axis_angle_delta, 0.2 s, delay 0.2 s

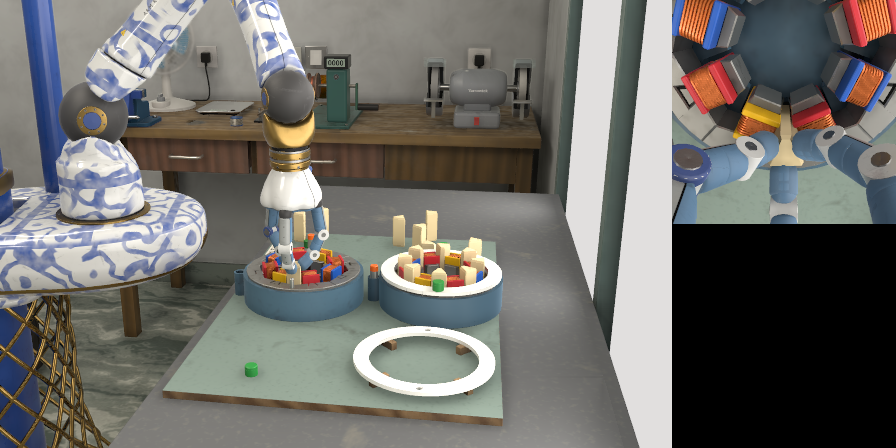R 393 -212 95, 1 2 -100, 74 -68 -1, 10, tips 0 -12 146, 12 7 146, -11 6 146. Base. Camera 421 -1359 528, 3 95 -31, 100 -4 -1

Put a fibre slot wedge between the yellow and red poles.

position: 0.0 0.0 -0.2; gripper: 0.0; thumb: 0.0 0.1 0.0; index: -0.1 0.0 0.0; middle: 0.1 0.0 0.0
base: 0.0 0.0 0.0
